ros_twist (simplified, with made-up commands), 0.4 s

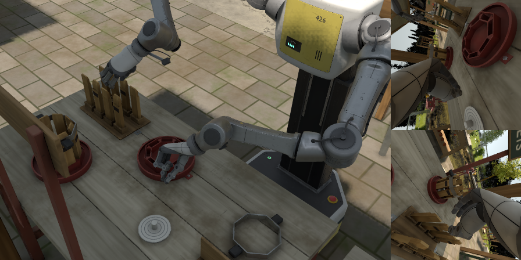R 666 -385 230, 1 -54 -84, 100 3 0, 32, tips 15 26 134, 25 75 136, 6 75 135, -11 75 131. L 759 -27 95, 57 6 -82, -11 99 0, 0, tips 17 -43 135, 18 -57 136, 7 -47 80, -11 -44 71. Base. Camera 1287 653 1048, -52 -54 -66, -72 69 1

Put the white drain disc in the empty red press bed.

right_twist: {linear: {x: 0.000, y: 0.000, z: 0.000}, angular: {x: 0.00, y: 0.00, z: 0.00}}
right_gripper: {position: 0.032}
right_thumb: {thumb_x: 0.000, thumb_y: 0.000, thumb_z: 0.000}
right_index: {index_x: 0.000, index_y: 0.000, index_z: 0.000}
right_middle: {middle_x: 0.000, middle_y: 0.000, middle_z: 0.000}
right_ring: {ring_x: 0.000, ring_y: 0.000, ring_z: 0.000}
left_twist: {linear: {x: 0.050, y: 0.033, z: 0.019}, angular: {x: 0.30, y: 0.00, z: -0.12}}
left_gripper: {position: 0.009}
left_thumb: {thumb_x: -0.008, thumb_y: 0.044, thumb_z: 0.002}
left_index: {index_x: -0.005, index_y: -0.044, index_z: 0.001}
left_middle: {middle_x: 0.000, middle_y: 0.000, middle_z: -0.001}
left_ring: {ring_x: 0.000, ring_y: 0.000, ring_z: -0.001}
cmd_vel: {linear: {x: 0.000, y: 0.000}, angular: {z: 0.000}}
